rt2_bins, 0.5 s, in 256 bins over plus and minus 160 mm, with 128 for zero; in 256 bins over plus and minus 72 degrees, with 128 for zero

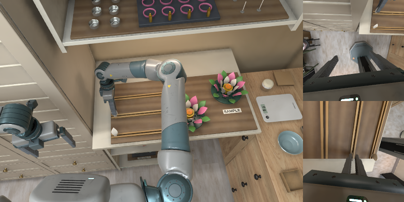R 585 -82 61, -31 5 -95, -94 16 32, 13. L 343 141 322, 0 0 -100, 0 -100 0, 128. Base. Camera -17 -174 1120, 50 -10 -86, -26 -97 -4

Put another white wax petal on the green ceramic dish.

0 128 128 128 128 128 128 240 128 128 128 128 128 128 0 128 128 128
